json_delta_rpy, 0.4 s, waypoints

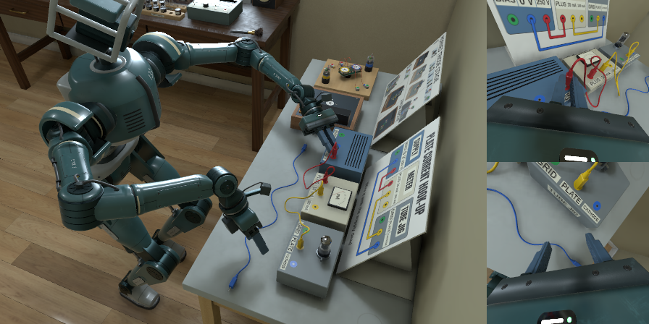R 573 -223 86, 42 1 -91, 74 -58 34, 66. L 667 179 108, 68 -61 -39, -67 -74 0, 11. Base. Camera 797 -803 964, -29 66 -69, 92 39 -2

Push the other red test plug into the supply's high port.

{"right": {"position": {"x": 0.3, "y": 0.7, "z": -0.8}, "rotation": {"roll": 0.3, "pitch": -0.4, "yaw": -0.2}}, "left": {"position": {"x": -1.0, "y": 1.1, "z": -14.3}, "rotation": {"roll": -0.3, "pitch": -0.3, "yaw": 0.1}, "grip": 0.00}, "base": {"forward": -0.5, "left": -0.2, "turn_left": 0.0}}
